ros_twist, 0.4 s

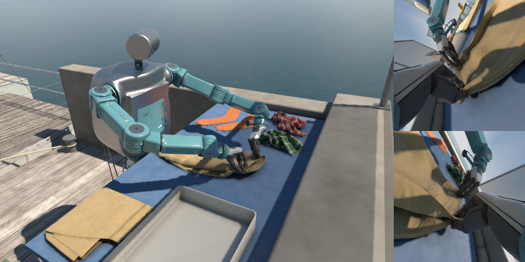R 670 -17 46, 37 17 -91, 18 95 25, 1, tips 15 35 125, 21 51 126, 3 52 126. L 684 121 46, 33 -24 -91, 1 97 -25, 0, tips 16 -34 125, 22 -49 125, 4 -48 126. Base. Camera 1093 -951 752, -51 73 -46, 83 56 -3

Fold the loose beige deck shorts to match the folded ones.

right_twist: {linear: {x: 0.035, y: -0.006, z: -0.035}, angular: {x: 0.00, y: 0.03, z: -0.02}}
right_gripper: {position: 0.000}
right_thumb: {thumb_x: 0.000, thumb_y: 0.000, thumb_z: 0.000}
right_index: {index_x: 0.000, index_y: 0.000, index_z: 0.000}
right_middle: {middle_x: 0.000, middle_y: 0.000, middle_z: 0.000}
left_twist: {linear: {x: 0.033, y: -0.005, z: -0.031}, angular: {x: 0.00, y: 0.04, z: -0.01}}
left_gripper: {position: 0.000}
left_thumb: {thumb_x: 0.000, thumb_y: 0.000, thumb_z: 0.000}
left_index: {index_x: 0.000, index_y: 0.000, index_z: 0.000}
left_middle: {middle_x: 0.000, middle_y: 0.000, middle_z: 0.000}
cmd_vel: {linear: {x: 0.000, y: 0.000}, angular: {z: 0.000}}
